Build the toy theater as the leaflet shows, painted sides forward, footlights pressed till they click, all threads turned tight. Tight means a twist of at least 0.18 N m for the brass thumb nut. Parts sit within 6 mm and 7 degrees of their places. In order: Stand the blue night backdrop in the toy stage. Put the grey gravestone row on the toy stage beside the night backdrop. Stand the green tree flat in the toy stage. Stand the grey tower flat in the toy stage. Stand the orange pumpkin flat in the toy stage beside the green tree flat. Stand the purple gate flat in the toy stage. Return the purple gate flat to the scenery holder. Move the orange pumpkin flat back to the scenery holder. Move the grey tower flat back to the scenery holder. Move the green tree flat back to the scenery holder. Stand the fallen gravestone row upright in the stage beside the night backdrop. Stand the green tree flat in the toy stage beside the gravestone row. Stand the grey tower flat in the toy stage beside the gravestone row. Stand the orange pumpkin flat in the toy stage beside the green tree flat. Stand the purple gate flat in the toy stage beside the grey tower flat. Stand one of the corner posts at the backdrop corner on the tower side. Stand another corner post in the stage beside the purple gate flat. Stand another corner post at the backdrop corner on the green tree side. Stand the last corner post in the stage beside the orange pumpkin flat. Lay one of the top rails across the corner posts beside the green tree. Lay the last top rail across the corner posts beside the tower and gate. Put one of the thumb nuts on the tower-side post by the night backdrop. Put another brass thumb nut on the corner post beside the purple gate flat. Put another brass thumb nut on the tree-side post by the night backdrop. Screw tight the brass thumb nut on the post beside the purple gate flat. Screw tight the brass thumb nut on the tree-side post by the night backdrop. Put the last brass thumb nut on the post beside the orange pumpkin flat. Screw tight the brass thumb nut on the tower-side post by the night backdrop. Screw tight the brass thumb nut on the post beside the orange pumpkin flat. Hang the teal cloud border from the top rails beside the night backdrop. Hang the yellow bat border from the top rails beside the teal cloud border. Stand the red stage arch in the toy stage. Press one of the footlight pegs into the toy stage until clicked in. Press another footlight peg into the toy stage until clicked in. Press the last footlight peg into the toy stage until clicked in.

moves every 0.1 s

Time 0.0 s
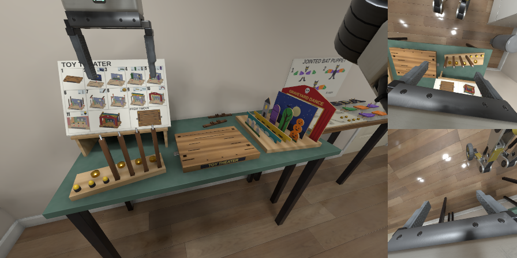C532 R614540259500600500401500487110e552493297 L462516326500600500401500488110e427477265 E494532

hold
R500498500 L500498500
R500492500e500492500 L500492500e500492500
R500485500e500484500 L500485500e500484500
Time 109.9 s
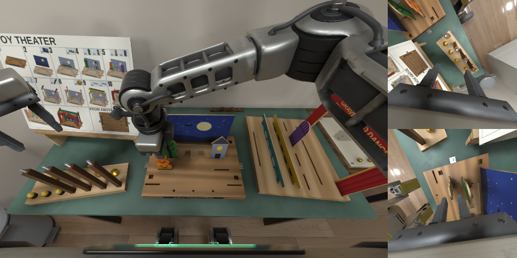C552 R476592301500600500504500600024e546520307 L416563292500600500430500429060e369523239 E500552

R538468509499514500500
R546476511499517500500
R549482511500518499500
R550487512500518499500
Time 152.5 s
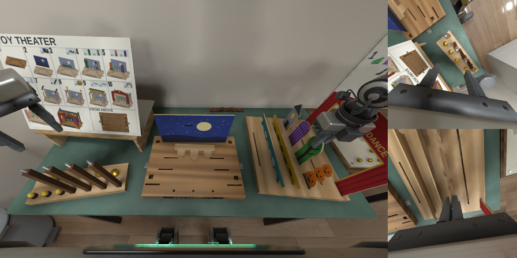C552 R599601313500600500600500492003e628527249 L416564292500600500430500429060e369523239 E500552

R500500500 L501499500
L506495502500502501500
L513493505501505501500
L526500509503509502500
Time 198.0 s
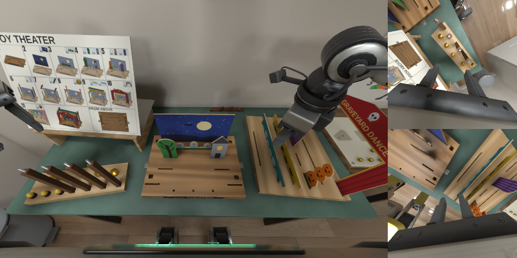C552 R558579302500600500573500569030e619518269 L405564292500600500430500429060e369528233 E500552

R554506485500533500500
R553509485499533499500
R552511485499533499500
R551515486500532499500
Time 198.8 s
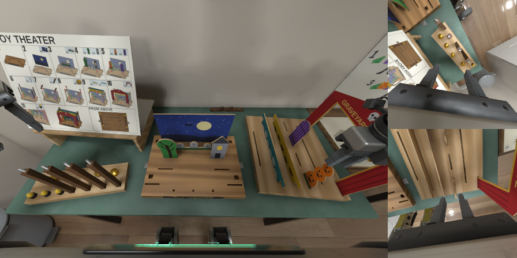C552 R596592291499600500600501494030e629530227 L405563292500600500430500429060e369528233 E500552

R506510499500504499500
R502505500
hold
hold
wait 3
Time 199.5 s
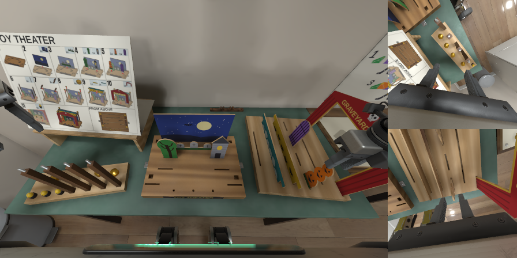C552 R597593291500600500600500492030e629530227 L405563292500600500430500429060e369528233 E500552

R500508500
R500516500
R500520500
R500520500
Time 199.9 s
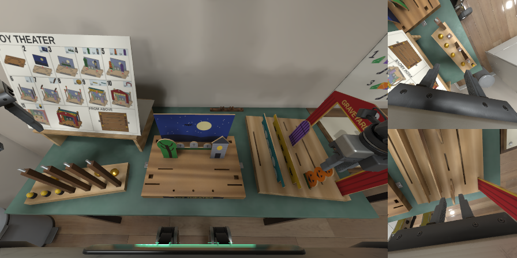C552 R597599291500600500600500492030e629530228 L405563292500600500430500429060e369528233 E500552

R501518500
R501514500
R500507500
hold
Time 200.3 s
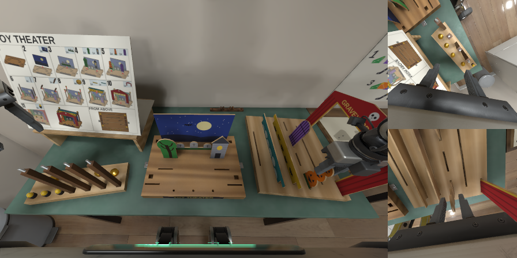C552 R597605291500600500600500492030e629530229 L405563292500600500430500429060e369528233 E500552

hold
R500500500500499500470
hold
hold
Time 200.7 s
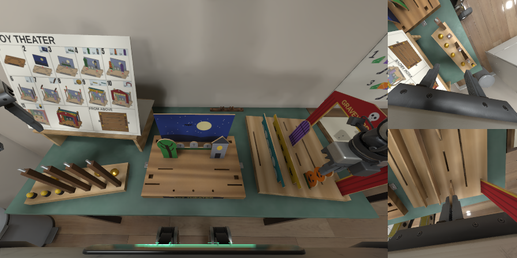C552 R597605291500600500600500493003e629530229 L405563292500600500430500429060e369528233 E500552

hold
hold
hold
R500492500e499503496
R500482500e499504493
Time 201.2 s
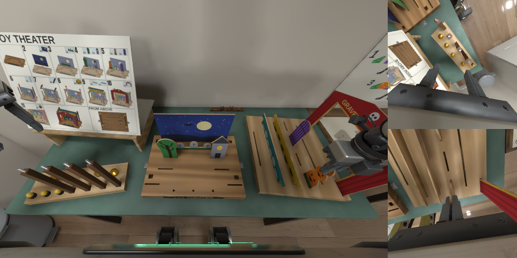C552 R597603291500600500600500493003e629530229 L405563292500600500430500429060e369528233 E500552

R499474500e499504493
R496470501500499501500
R483471502500494500500
R470474503500488500500
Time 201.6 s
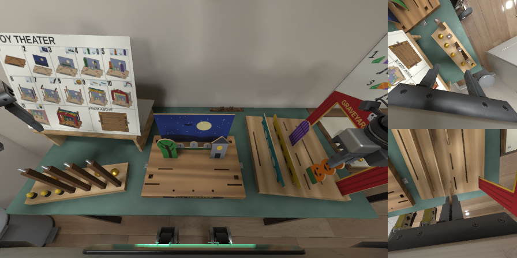C552 R592590291500600501600500499003e629531228 L405563292500600500430500429060e369528233 E500552

R458479504499484500500
R451485504499482500500
R448490504500480500500
R448493504500480501500
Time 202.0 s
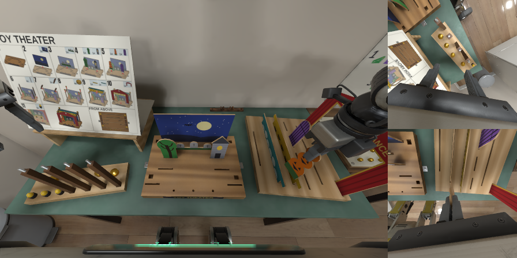C552 R571584293501600500596499527003e628526245 L405564292500600500430500429060e369528233 E500552

R447495504500480501500
R447497505500480501500e477484559
R447498504500480501500e472483557
R447498505500480501500e464485556
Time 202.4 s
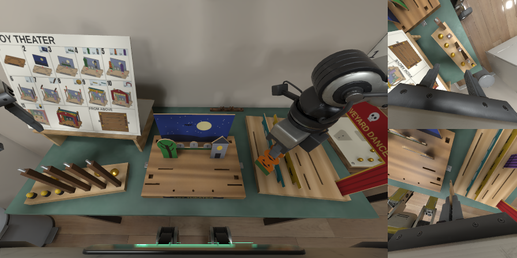C552 R549583294500600500584500554003e619519270 L405563292500600500430500429060e369528233 E500552

R447500505500480500500
R447501505500480500500
R447502504500480501500
R447502504500480501500
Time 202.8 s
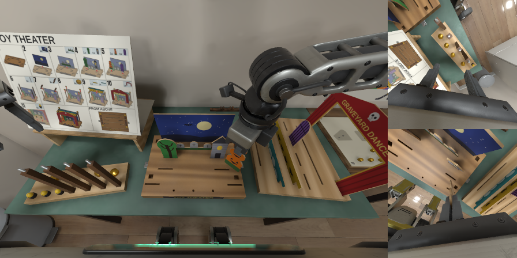C552 R525583296501600500564500577003e599516292 L405563292500600500430500429060e369528233 E500552

R447503505500480501500e447499532
R447505505500480501500e447499526
R447506504501480501500
R448507504501480501500
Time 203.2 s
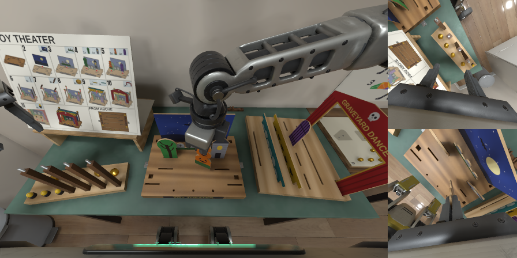C552 R502585298500600500539500592003e576516304 L405563292500600500430500429060e369528233 E500552

R448508505500480500500
R448510505500480500500
R450512505500481501500
R455515504501483501500
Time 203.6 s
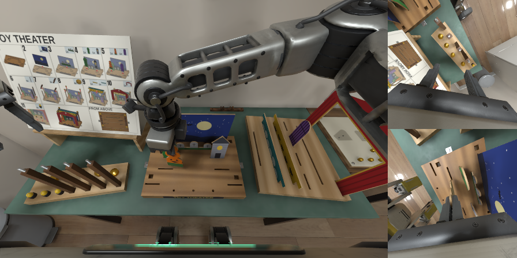C552 R480590299500600499511501599003e553521307 L405563292500600500430500429060e369528233 E500552

R468515504501487501500
R481513503500492500500
R491510502500497500500
R497507501
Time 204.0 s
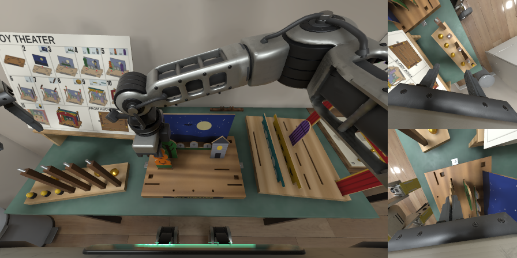C552 R472595300500600500500500600003e543525307 L405563292500600500430500429060e369528233 E500552

hold
hold
R500500500
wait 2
R500500500500499500500
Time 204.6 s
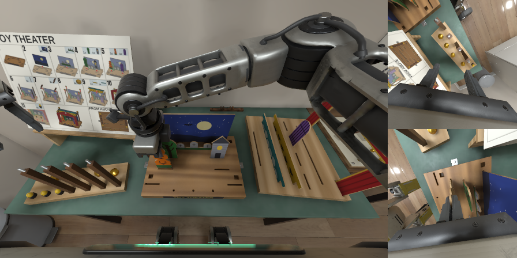C552 R472596300500600500500500600003e543525307 L405563292500600500430500429060e369528233 E500552

hold
hold
hold
R500502500
R500505500
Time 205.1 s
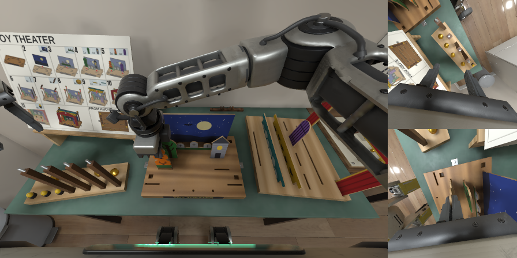C552 R472596300500600500500500600003e543526307 L405563292500600500430500429060e369528233 E500552

R500506500
R500506500500499500500
R500506500
R500506500
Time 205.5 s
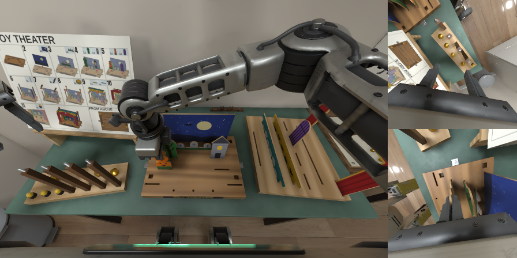C552 R472599300500600500499500600003e542527307 L405563292500600500430500429060e369528233 E500552

R500506500
R500506500
R500500500
hold
